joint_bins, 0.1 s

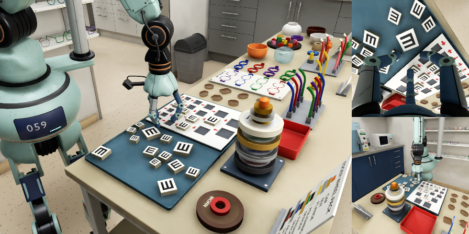R joints -41 31 115 -10 29 -71, 315 293 60, -1 0 -100, -51 86 0, 47, tips 0 -32 147, 27 16 147, -27 16 147. Torso joints 275. Base. Camera 905 -59 485, -70 48 -52, 57 82 -2

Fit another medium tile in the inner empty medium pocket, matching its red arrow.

139 129 126 132 128 106 84 128 128 128 128 128 128 128 128 128 128 128 128 128
